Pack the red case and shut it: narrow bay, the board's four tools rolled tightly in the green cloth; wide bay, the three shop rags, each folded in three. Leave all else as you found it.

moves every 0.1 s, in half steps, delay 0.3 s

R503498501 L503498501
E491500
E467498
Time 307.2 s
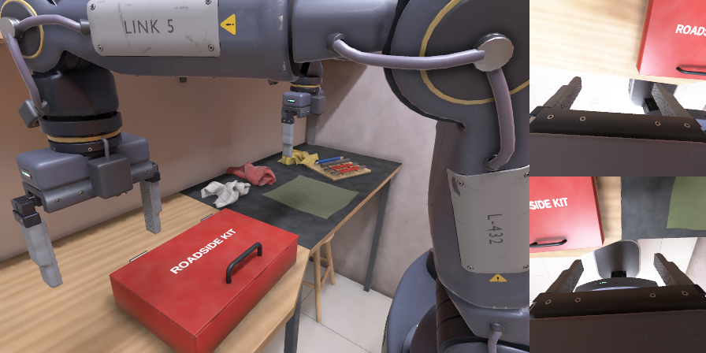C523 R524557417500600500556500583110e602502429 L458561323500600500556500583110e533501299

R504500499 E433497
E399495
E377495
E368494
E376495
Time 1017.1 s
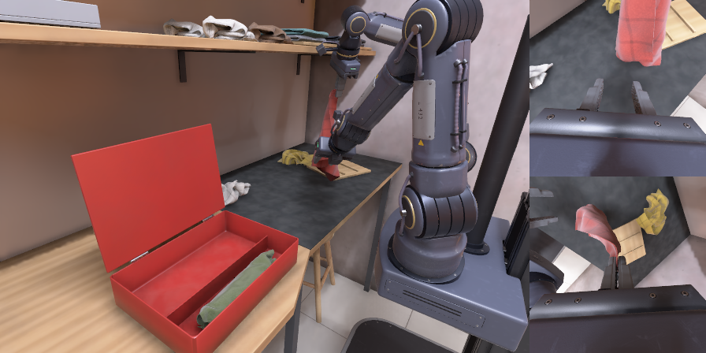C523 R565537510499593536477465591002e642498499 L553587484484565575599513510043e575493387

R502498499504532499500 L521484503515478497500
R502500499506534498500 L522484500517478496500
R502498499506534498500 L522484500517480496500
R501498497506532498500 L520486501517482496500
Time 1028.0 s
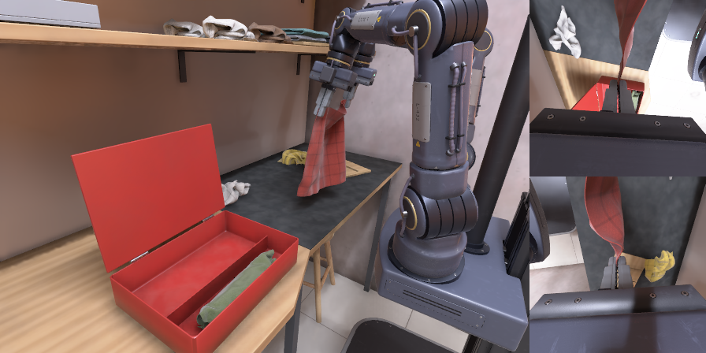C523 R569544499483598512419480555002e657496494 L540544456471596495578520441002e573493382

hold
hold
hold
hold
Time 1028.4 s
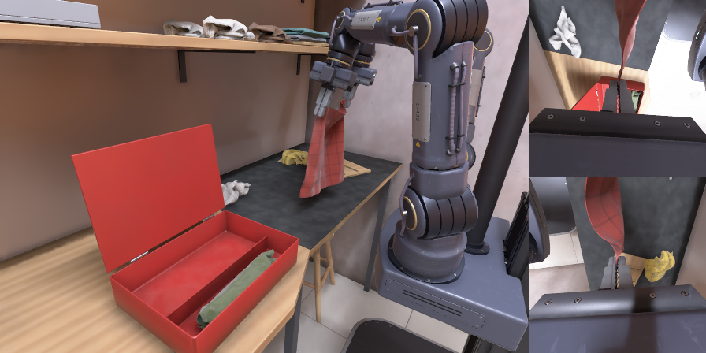C523 R569544499483598512419480555002e657496494 L540544456471596495578520441002e573493382

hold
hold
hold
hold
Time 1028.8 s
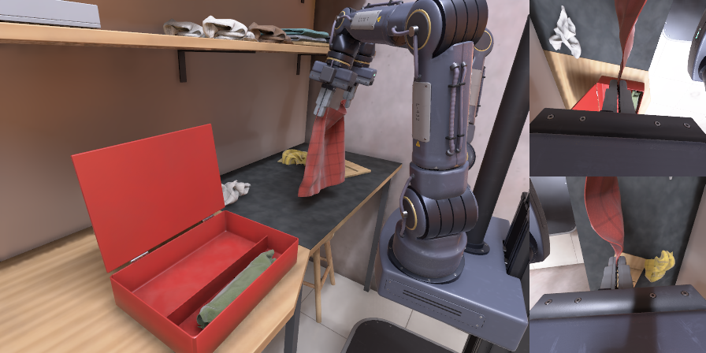C523 R569544499483598512419480555002e657496494 L540544456471596495578520441002e573493382

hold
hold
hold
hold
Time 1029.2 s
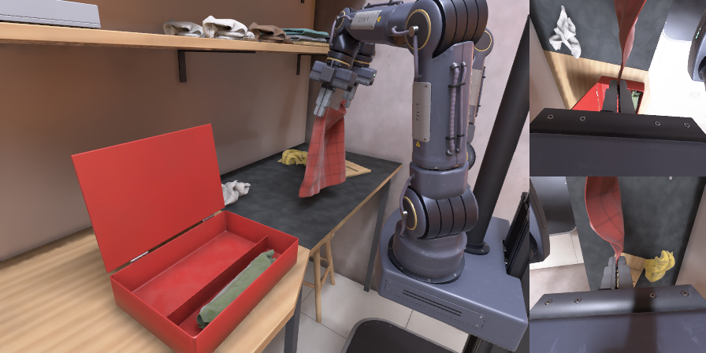C523 R569544499483598512419480555002e657496494 L540544456471596495578520441002e573493382

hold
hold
R508502502499500498500 L502502492499500498500
R515506504498500497500 L501506487497498495500
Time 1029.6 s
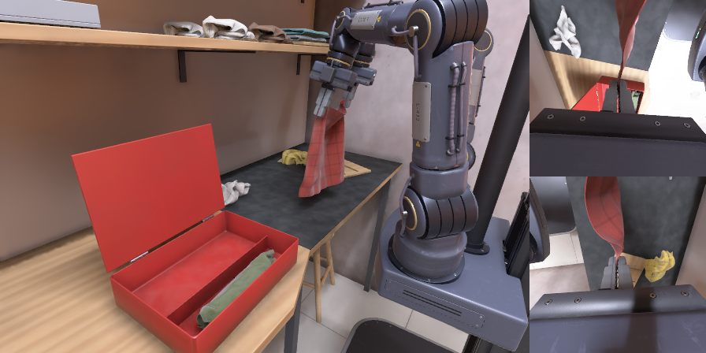C523 R569544499483598512419480555002e657496494 L540544456471596495578520441002e573493382

R518508505497500495500 L502508484497498495500
R515506504497500495500 L502508484497500495500
R515506504497498495500 L500506483497500495500
R515506504497498495500 L502506484497498495500
R509504503498500497500 L502504489
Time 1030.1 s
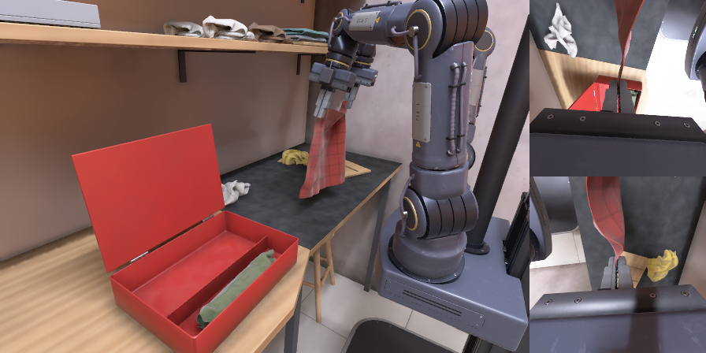C523 R571545500485598510419482556002e658496494 L540545454474596493579517442002e573493382

hold
hold
hold
hold
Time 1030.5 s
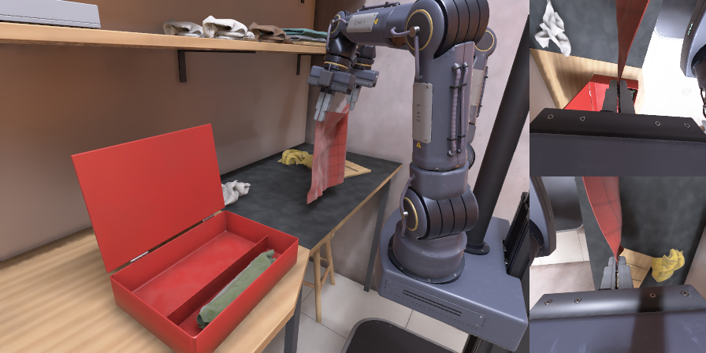C523 R574547502488599508418486556002e658496494 L540547451477597491580514442002e573493381

hold
hold
hold
R503498498
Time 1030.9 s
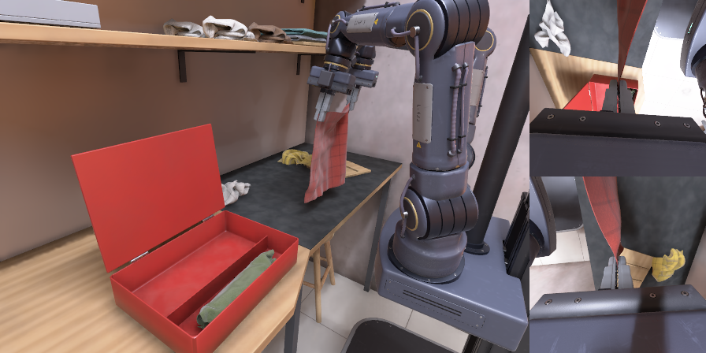C523 R574547502489599508418486556002e658496494 L540547451477597491580514442002e573493381

hold
hold
hold
hold
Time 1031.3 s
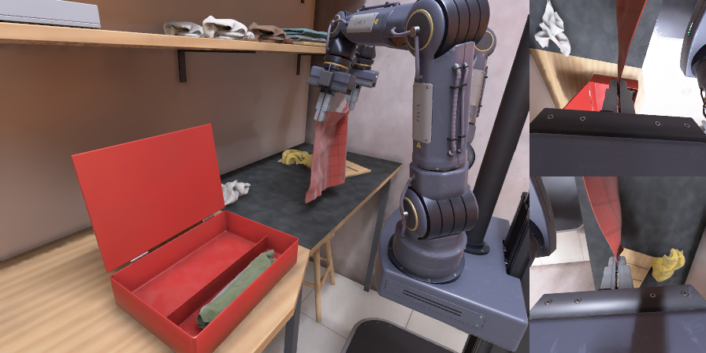C523 R574547502489599508418486556002e658496494 L540547451477597491580514442002e573493381

hold
hold
hold
hold
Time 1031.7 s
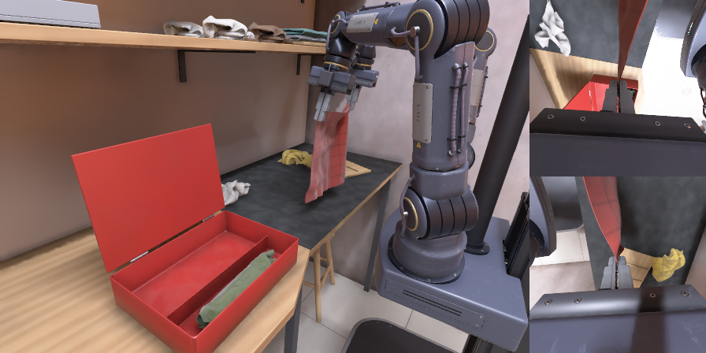C523 R574547502489599508418486556002e658496494 L540547451477597491580514442002e573493381

hold
hold
hold
R503500501498500497500 L499500496498500497500
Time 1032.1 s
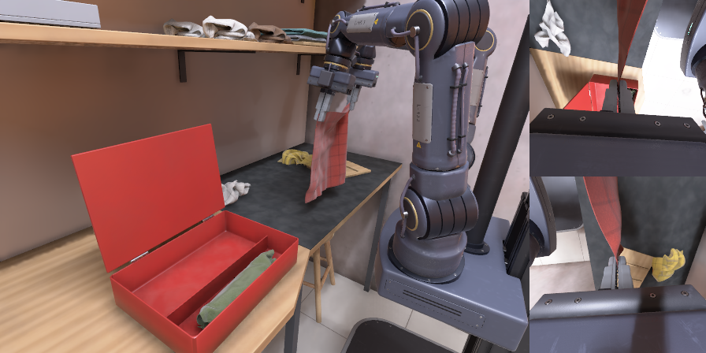C523 R574547502489599508418486556002e658496494 L540547451477597491580514442002e573493381

R504504502496500493500 L498502494496498493500
R505506504494500492500 L498506494494498492500
R505504504496500493500 L498506494496498493500
R503502501497500495500 L501502494497500495500
R503500498 L502498496499500498500
hold
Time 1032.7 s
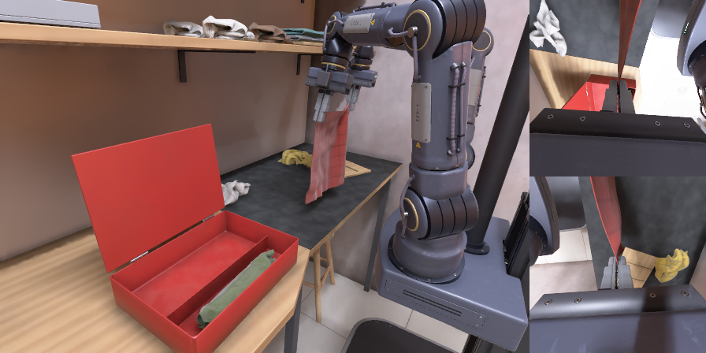C523 R574548502492600505418491556002e657497495 L539547451481597488581509442002e572493382

hold
hold
hold
hold
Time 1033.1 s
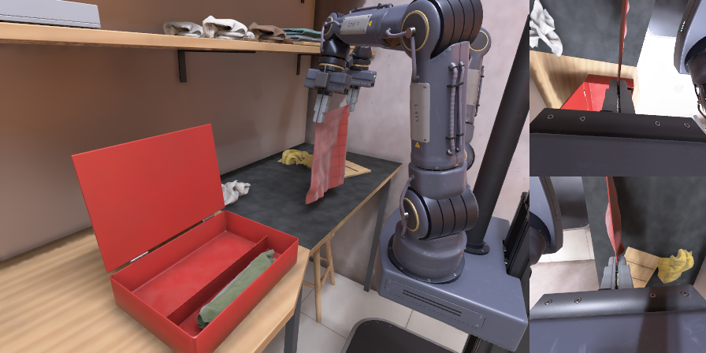C523 R575548502494600504418493556002e656497495 L539548450483598487581507442002e572493383

L502500499
hold
R495500503502500503500 L495500503502500503500
R472502519509500513500 L471502517511502512500
